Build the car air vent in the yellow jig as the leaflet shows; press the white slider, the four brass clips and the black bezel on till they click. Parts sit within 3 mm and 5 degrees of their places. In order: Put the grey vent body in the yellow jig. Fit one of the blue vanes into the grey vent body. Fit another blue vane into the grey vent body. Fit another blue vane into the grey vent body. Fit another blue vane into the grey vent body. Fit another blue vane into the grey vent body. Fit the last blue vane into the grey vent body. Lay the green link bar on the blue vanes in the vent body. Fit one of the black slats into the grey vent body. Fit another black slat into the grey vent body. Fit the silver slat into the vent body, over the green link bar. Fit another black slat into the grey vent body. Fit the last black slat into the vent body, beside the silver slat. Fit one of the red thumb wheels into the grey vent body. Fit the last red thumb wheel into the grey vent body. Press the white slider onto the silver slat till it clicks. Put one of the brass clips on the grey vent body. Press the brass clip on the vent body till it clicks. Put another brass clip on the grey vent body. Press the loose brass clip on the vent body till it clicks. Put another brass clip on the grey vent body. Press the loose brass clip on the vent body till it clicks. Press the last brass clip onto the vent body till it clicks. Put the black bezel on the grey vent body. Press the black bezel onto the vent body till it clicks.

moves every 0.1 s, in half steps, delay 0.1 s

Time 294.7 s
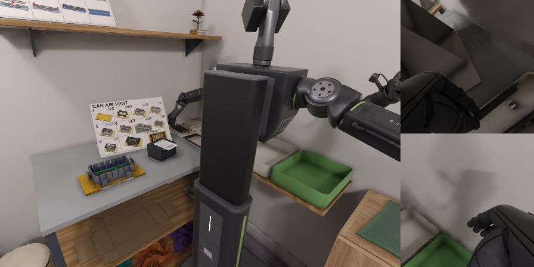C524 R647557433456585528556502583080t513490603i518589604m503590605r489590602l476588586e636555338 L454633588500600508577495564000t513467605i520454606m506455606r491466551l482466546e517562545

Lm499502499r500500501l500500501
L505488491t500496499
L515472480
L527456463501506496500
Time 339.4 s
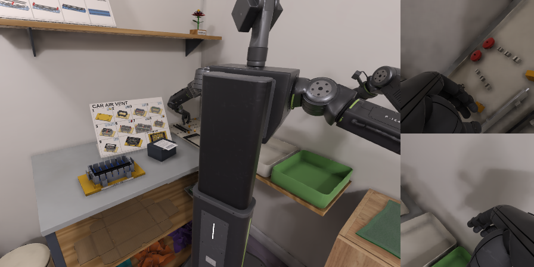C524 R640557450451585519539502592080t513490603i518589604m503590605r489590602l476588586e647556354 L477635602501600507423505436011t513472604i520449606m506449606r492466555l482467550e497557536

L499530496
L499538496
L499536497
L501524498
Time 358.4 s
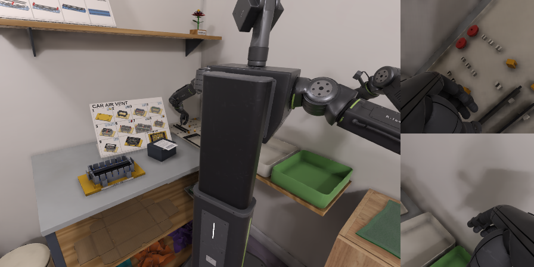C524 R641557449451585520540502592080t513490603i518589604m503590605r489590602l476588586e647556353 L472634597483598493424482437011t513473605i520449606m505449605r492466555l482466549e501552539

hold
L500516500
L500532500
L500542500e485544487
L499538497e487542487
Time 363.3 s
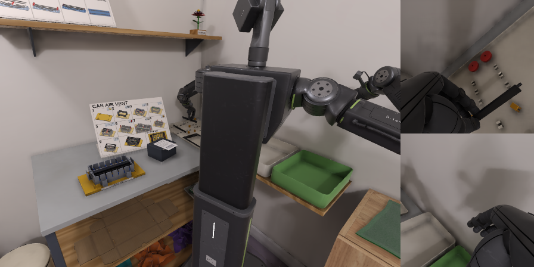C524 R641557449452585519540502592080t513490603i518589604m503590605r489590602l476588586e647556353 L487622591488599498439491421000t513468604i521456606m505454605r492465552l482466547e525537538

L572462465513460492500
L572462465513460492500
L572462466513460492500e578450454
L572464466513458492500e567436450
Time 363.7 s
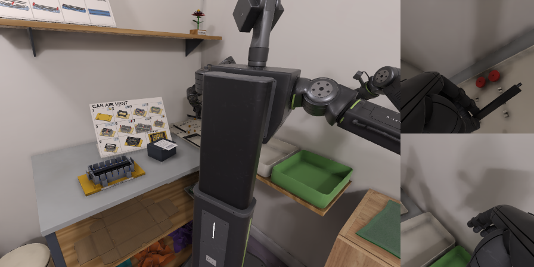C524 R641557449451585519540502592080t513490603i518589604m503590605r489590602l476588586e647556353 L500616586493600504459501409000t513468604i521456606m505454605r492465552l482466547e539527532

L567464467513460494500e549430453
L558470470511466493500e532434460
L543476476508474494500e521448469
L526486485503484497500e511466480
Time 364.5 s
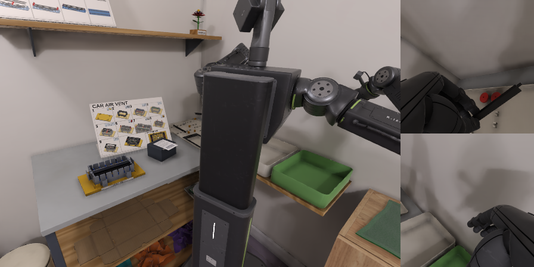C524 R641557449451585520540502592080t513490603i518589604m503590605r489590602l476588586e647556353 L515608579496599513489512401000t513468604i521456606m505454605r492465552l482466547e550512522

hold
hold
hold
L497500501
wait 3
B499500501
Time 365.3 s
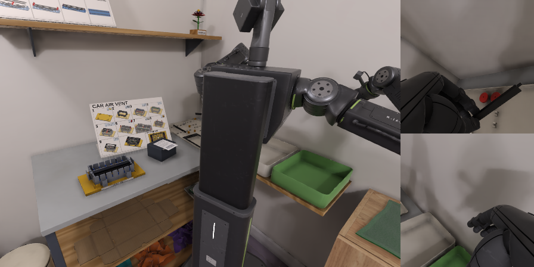C524 R641557449451585520540502592080t513490603i518589604m503590605r489590602l476588586e647556353 L515608579496599512489512401000t513468604i521456606m505454605r492465552l482466547e550512522

B494498507
B484495519
B471491532
B460487544
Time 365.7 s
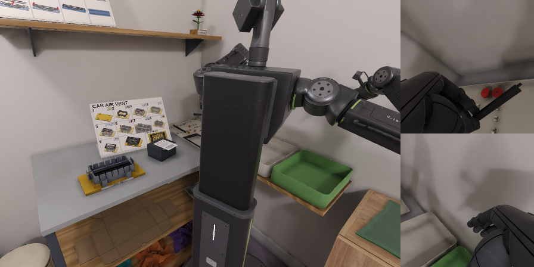C524 R639557449451585518538502593080t513490603i518589604m503590605r489590602l476588586e647556352 L511609576496599512492511401000t513468604i521456606m505454605r492465552l482466547e546512519

B452484554
B446482562
B442480567
B441479569
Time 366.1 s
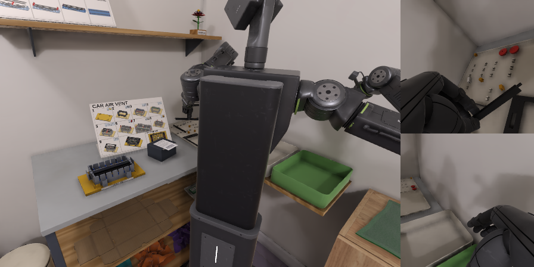C524 R627557443449585511523502597080t513490603i518589604m503590605r489590602l476588586e651556350 L480608548494599512507512401000t513468604i521456606m505454605r492465552l482466547e525512498

B442479567
B445480563
B450483557
B458486548
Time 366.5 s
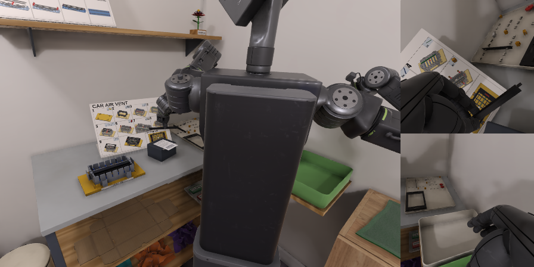C524 R615557434448585500502502600080t513490603i518589604m503590605r489590602l476588586e658556348 L450608507492599510527512405000t513468604i521456606m505454605r492465552l482466547e504512467

B468490537
B479494524
B491497511
L497504506
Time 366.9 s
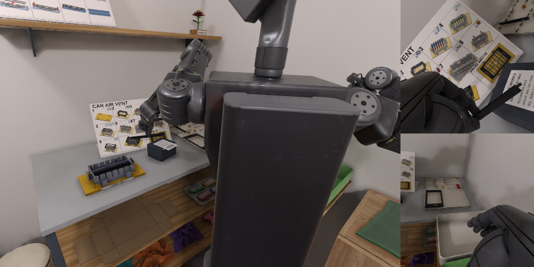C524 R609557427448585494491502600080t513490603i518589604m503590605r489590602l476588586e661556347 L437608480491599510538512408000t513468604i521456606m505454605r492465552l482466547e494512448

hold
hold
hold
hold
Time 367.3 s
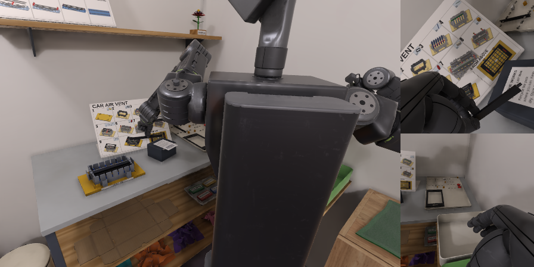C524 R609557429448585493490502600080t513490603i518589604m503590605r489590602l476588586e662556347 L436609481491599509539512409000t513468604i521456606m505454605r492465552l482466547e494512448

L477508496503490506500e493508504
L455520498502480511500e481522509
L431530499505470517500e474536513
L417536498505464520500e473546515
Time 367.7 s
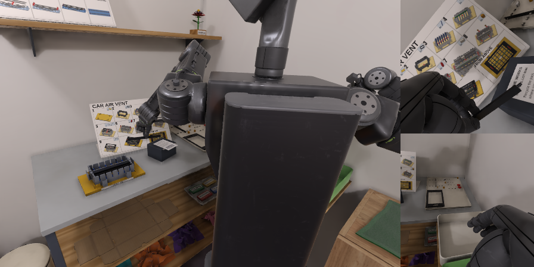C524 R609557428448585494490502600080t513490603i518589604m503590605r489590602l476588586e661556347 L433609480488599509543514411000t513468604i521456606m505454605r492465552l482466547e493513448

L408538495508460523500e477562516
L408538492506458524500e487572515
L416534488508458526500e495576513
L424532483509458524500e501578510
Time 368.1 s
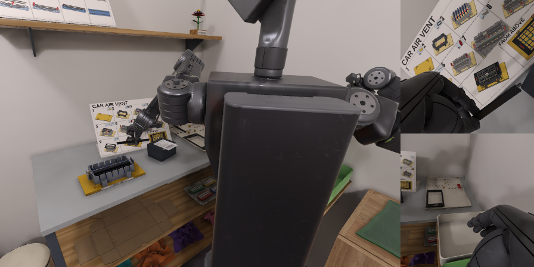C524 R609557428448585493490502600080t513490603i518589604m503590605r489590602l476588586e661556347 L416616480472596508561524424000t513468604i521456606m505454605r492465552l482466547e488525451

L432528471515468522500e507584507
L438524454521480519500e500578503
L449516427529496517500e482570501
L460510407536506515500e463562499
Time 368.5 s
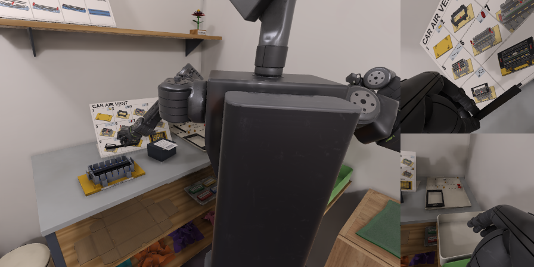C524 R609557428448585493490502600080t513490603i518589604m503590605r489590602l476588586e661555347 L406621476461592508569535437000t513468604i521456606m505454605r492465552l482466547e487535452

L471506396539512513500e454570494
R499498499 L478508397538514511500e449574490
L478516417527512508500e452570487
L477524443
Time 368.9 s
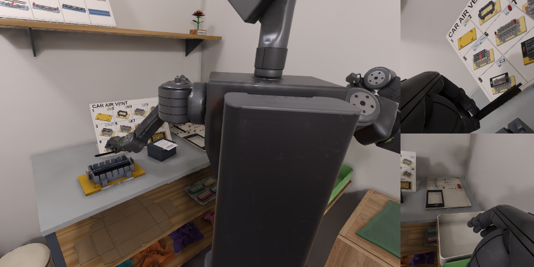C524 R609557428448585493490502600080t513490603i518589604m503590605r489590602l476588586e661556347 L400622461455584529563553443000t513468604i521456606m505454605r492465552l482466547e481545451

L480520470
L489512485
hold
hold
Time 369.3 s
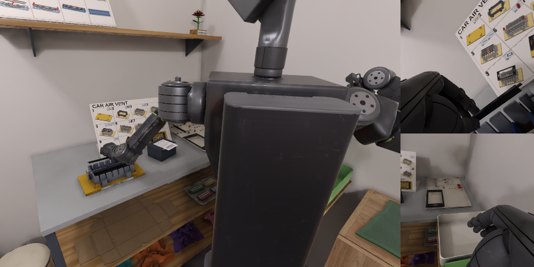C524 R609557428448585493490502600080t513490603i518589604m503590605r489590602l476588586e661556347 L397625454454581535560558445000t513468604i521456606m505454605r492465552l482466547e476553450

hold
hold
L500504500503500497500
L500508503506500495500
L500512503
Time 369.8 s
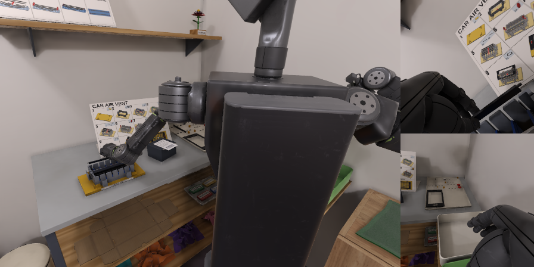C524 R609557428448585493490502600080t513490603i518589604m503590605r489590602l476588586e661556347 L397626454455581536561558446000t513468604i521456606m505454605r492465552l482466547e475554449

L499512501
L499516499
L499522499
L499520499
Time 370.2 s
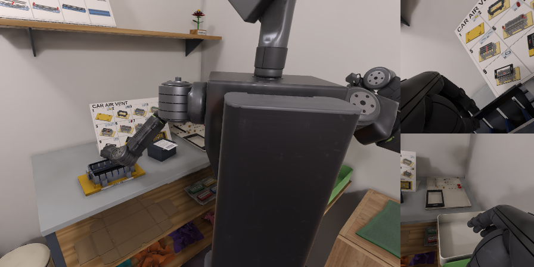C524 R609557428448585493490502600080t513490603i518589604m503590605r489590602l476588586e661556347 L397628455456582537561558446000t513468604i521456606m505454605r492465552l482466547e475555449

L499514501e494508497
L497508500e493502498
L497504500
hold
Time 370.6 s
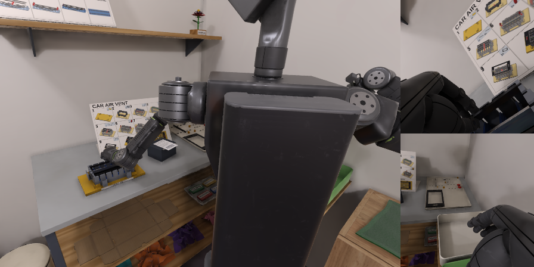C524 R609557428448585493490502600080t513490603i518589604m503590605r489590602l476588586e661556347 L396631455456581537561558446000t513468604i521456606m505454605r492465552l482466547e474557448

hold
Lt501498500i499501500
L500500497t500499500i500501500m500501500
Lt500501500i500499500m500499500
L500498497499500499500i500498500m500498500
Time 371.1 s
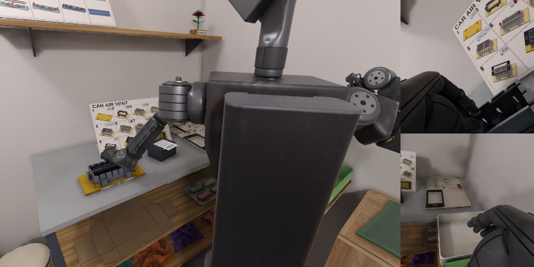C524 R609557428448585493490502600080t513490603i518589604m503590605r489590602l476588586e661556347 L396631455456582537561558446001t513469605i520456606m505454605r492465552l482466547e474557448

L500486497496500496500t500502500i500497500m500497500
L499474499492502491500t500503500i500497500m500497500
L499472501485508484500t500503500i500496500m500497500
L499478501478512477500i500495500r500500501l500500501e487446509
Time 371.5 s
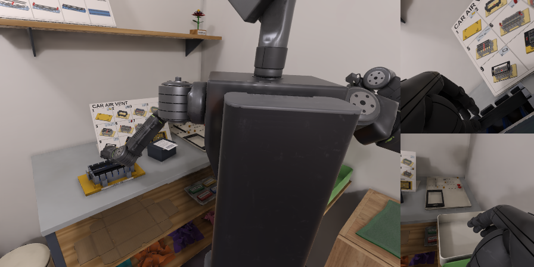C524 R609557428448585493490502600080t513490603i518589604m503590605r489590602l476588586e661556347 L397628455459584535563554444006t512471605i520453606m505451605r492465552l482466547e474555449

L496482501474512472500r500500502e476442506
L496484501471512469500i500498500r500501502l500500501e470440503
L496484501470512471500r500500501l500500501e472434502
L497486500470514471500r500500501e469436499
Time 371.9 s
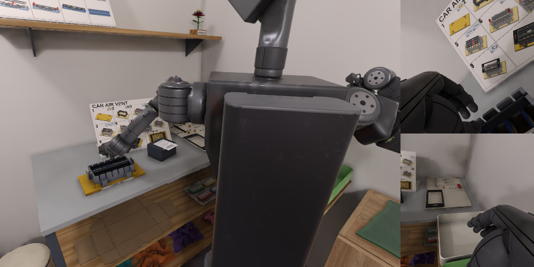C524 R609557428448585493490502600080t513490603i518589604m503590605r489590602l476588586e661556347 L397626455475594524565535433011t512472605i520449606m505449605r492466554l482466548e471546450

L497486500473512474500r500500501l501501501e469444496
L497488500475510476500l501501501
L497490500485506484500
L499496499492504491500
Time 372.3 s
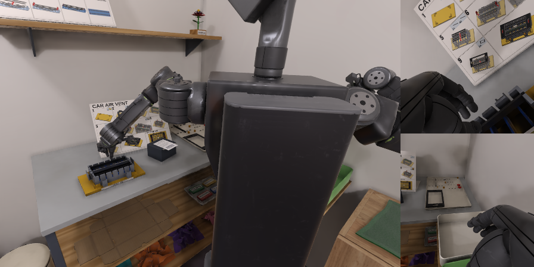C524 R609557428448585493490502600080t513490603i518589604m503590605r489590602l476588586e661556347 L397624455492599510564513424011t512472605i520449606m505449605r492466555l482467550e465535449

L499498499
hold
hold
hold
L514480495
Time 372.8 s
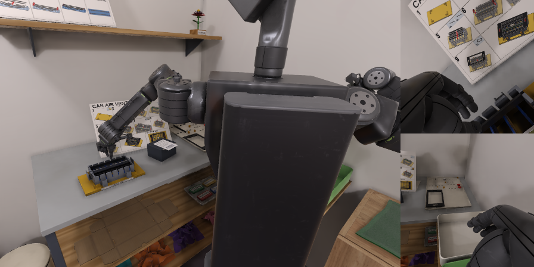C524 R609557428448585493490502600080t513490603i518589604m503590605r489590602l476588586e661556347 L397624455493599508564511424011t512472605i520449606m505449605r492466555l482467550e464534449

L529464493500502500500
L537454493497512500500
L537456493496524498500
L533460494492534497500e510468499
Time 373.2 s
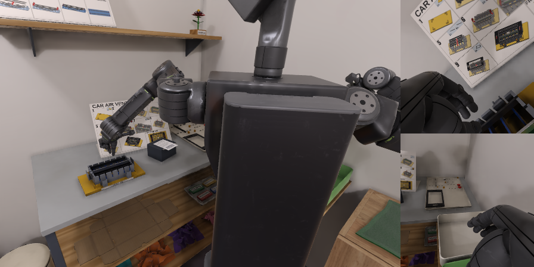C524 R609557428448585493490502600080t513490603i518589604m503590605r489590602l476588586e661556347 L401618455494599508561510421011t512472605i520449606m505449605r492466555l482467550e468530450

L530464494492542497500e503472497
L528466495490546495500e495466494
L530466494490546495500e488456490
L527468494490542495500e488456490
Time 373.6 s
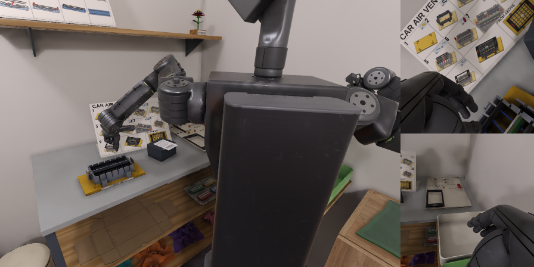C524 R609557428448585493490502600080t513490603i518589604m503590605r489590602l476588586e661556347 L407612454496600504540505409011t513472605i520449606m505449605r492466555l482467550e469525450

L524472494492536497500e492468491
L516480496494526497500
hold
hold
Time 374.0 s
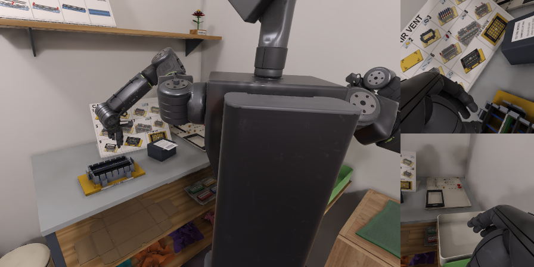C524 R609557428448585493490502600080t513490603i518589604m503590605r489590602l476588586e661556347 L411608453498600500522500402011t512472605i520449606m505449605r492466555l482467550e468519448

hold
hold
B502501497
B509504487
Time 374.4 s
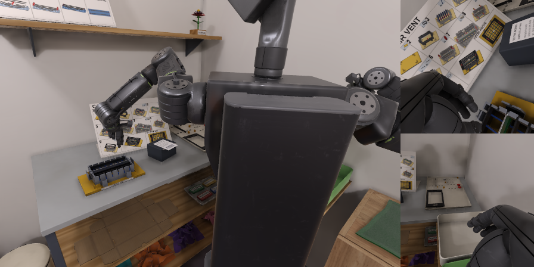C524 R609557428448585493490502600080t513490603i518589604m503590605r489590602l476588586e662556347 L411608453499600500521500402011t512472605i520449606m505449605r492466555l482467550e468519448

B519509473
L498502504500500500500 B528513459
B536517448
L499504504 B542519438
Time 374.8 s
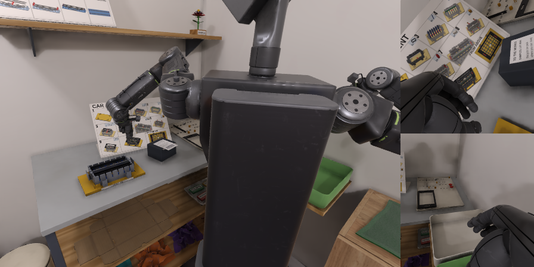C524 R613557430448585499500502600080t513490603i518589604m503590605r489590602l476588586e658556346 L418607474499600500511500401011t512472605i520449606m505449605r492466555l482467550e473519461

B547521431
B550521428
L501498498 B550521428
B548521430
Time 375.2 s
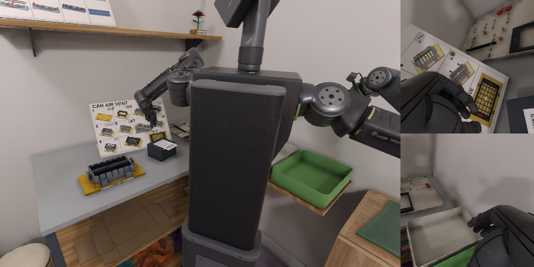C524 R622557435449585511524502597080t513490603i518589604m503590605r489590602l476588586e645556341 L443608524499600500488500401011t513472605i520449606m505449605r492466555l482467550e495519500

B544520435
B539517443
B531514454
B522511466
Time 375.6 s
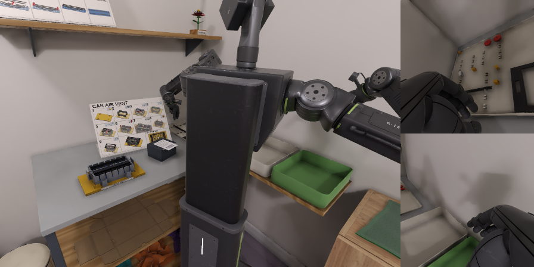C524 R628557437451585519539502592080t513490603i518589604m503590605r489590602l476588586e637556340 L466608553499600500472500404011t513472605i520449606m505449605r492466555l482467550e512519519

B513506480
hold
hold
hold
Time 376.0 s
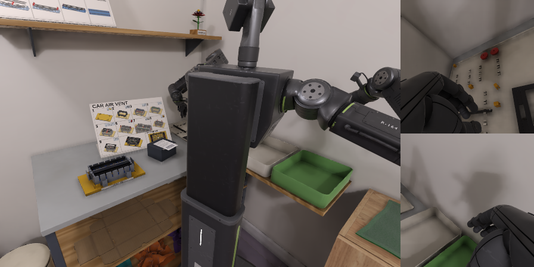C524 R631557436452585521543502590080t513490603i518589604m503590605r489590602l476588586e633556340 L474608560499600501467500406011t512472605i520449606m505449605r492466555l482467550e520519527

hold
hold
hold
hold
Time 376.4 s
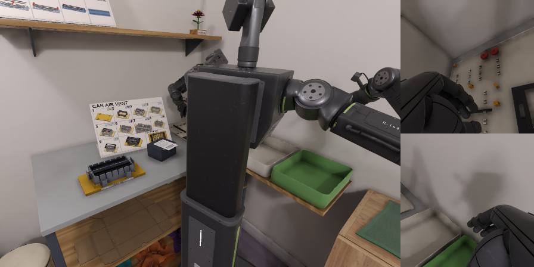C524 R631557436452585521543502590080t513490603i518589604m503590605r489590602l476588586e634556340 L474608561499600501467500406011t513472605i520449606m505449605r492466555l482467550e520519527

hold
L498512514497510503500
L497528532491522508500
L496542551488532511500
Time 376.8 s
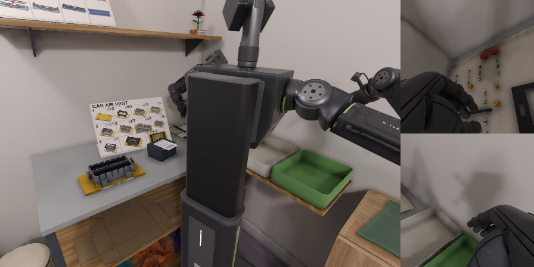C524 R631557436452585521543502590080t513490603i518589604m503590605r489590602l476588586e634556340 L474609562498600500464499407011t512472605i520449606m505449605r492466555l482467550e520520527

L495548561486538513500
L492550564486540513500
L490554566486540513500
L484558570488540513500
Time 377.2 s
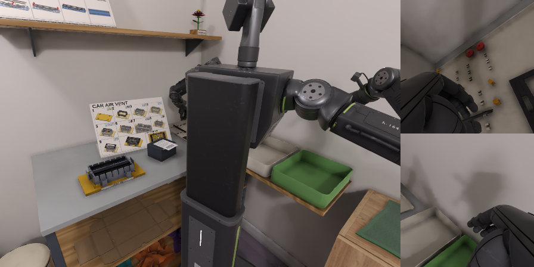C524 R631557436452585521543502590080t513490603i518589604m503590605r489590602l476588586e634556340 L473617572490599492445488417011t513472605i520449606m505449605r492466555l482467550e517529529

L480562577488540513500
L478564577488536513500
L479560573490532512500
L484552558
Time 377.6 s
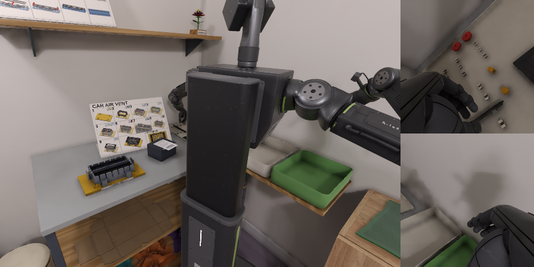C524 R631557436452585521543502590080t513490603i518589604m503590605r489590602l476588586e634556340 L470628585480597487430477433011t513472605i520449606m505449605r492466555l482467550e508543531

L487540544499510504500
L493524525502504501500
hold
hold
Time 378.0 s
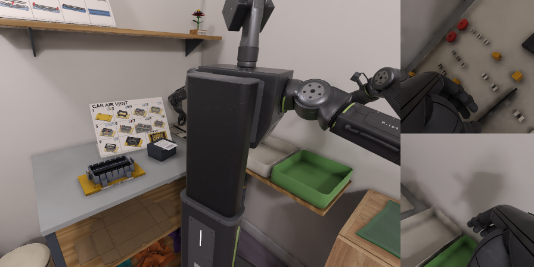C524 R631557436452585521543502590080t513490603i518589604m503590605r489590602l476588586e634556340 L468634592477596486426473438011t512472605i520449606m505449605r492466555l482467550e497554530

L500500500
hold
hold
L496512501
L493522502
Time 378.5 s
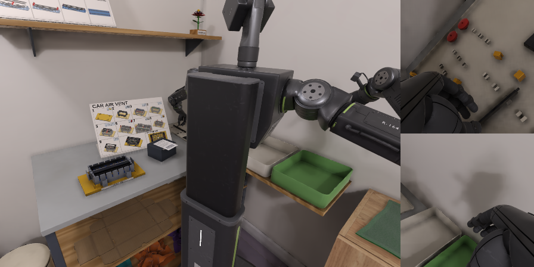C524 R631557436452585521543502590080t513490603i518589604m503590605r489590602l476588586e634556340 L468635592477596487426474438011t513472605i520449606m505449605r492466555l482467550e495555530

L491528502
L494528500
L496526499
L498524499
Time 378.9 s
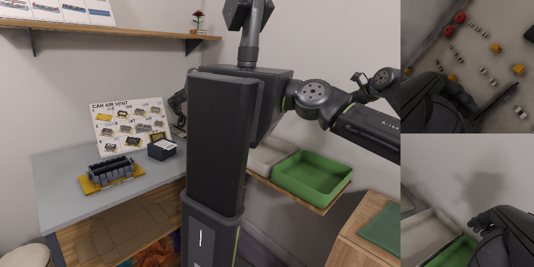C524 R631557436452585521543502590080t513490603i518589604m503590605r489590602l476588586e634556340 L467639593477596487426474438011t513472605i520449606m505449605r492466555l482467550e492559529

L499516498
hold
hold
hold
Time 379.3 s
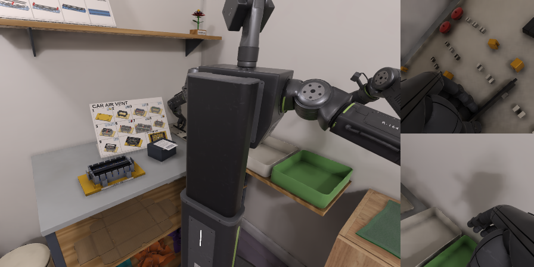C524 R631557436452585521543502590080t513490603i518589604m503590605r489590602l476588586e634556340 L467642593477596487426474438011t513472605i520449606m505449605r492466555l482467550e489562528

Lt500496500i500504500m500503500
Lt500494500i500506500m500505500
Li500506500
Lt500494500i499507500m500505500
Lt500496500i499502499m500505500
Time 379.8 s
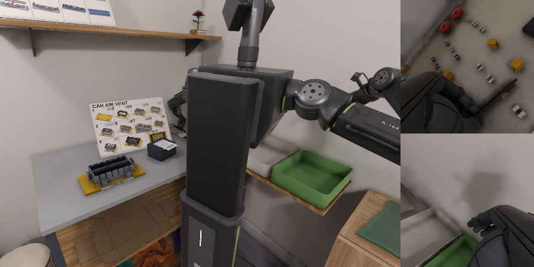C524 R631557436452585521543502590080t513490603i518589604m503590605r489590602l476588586e634556340 L467642593477597487426474438002t513468605i521453606m505453605r492466555l482467550e489562528

Lt500496498i499504498m500501499
Lt501491496i499505498m499503498r500500498l500500499
Lt501489495i499506498m499503497l500500498
Lt501490496r500500497l501500498
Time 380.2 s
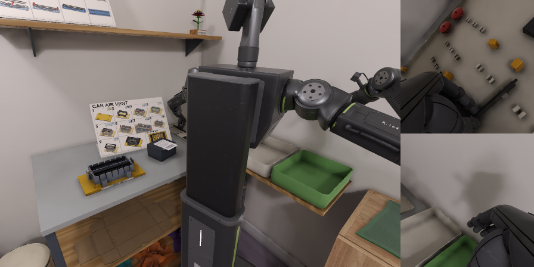C524 R631557436452585521543502590080t513490603i518589604m503590605r489590602l476588586e634556340 L467642593477597487426474438000t513466604i521454606m505454605r492466555l482467549e489562528

Lt501491497m500504498l501500498
Lr500500498l501500498
L499488498t501494498i498505498m500503499r500500498l500500498
L499470498t500495499m500502499r500500498l500500498
